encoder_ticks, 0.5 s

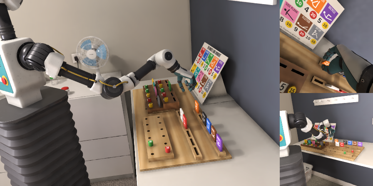R joints 38 35 65 6 -76 35, 546 -588 1041, 1 0 -100, 64 -77 1, 20, tips 15 29 124, 23 64 126, 7 65 125, -10 40 66, -21 39 59. Torso joints 457. Base. Camera -556 -1158 1574, 71 58 -39, 58 -80 -12
2482,2443,2788,2119,1186,2450,20,15,29,124,23,64,126,7,65,125,-10,40,66,-21,39,59,457,0,0,2048

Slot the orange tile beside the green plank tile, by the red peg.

2521,2490,2620,2172,1312,2380,20,15,29,124,23,64,126,7,65,125,-10,40,66,-21,39,59,457,0,0,2048
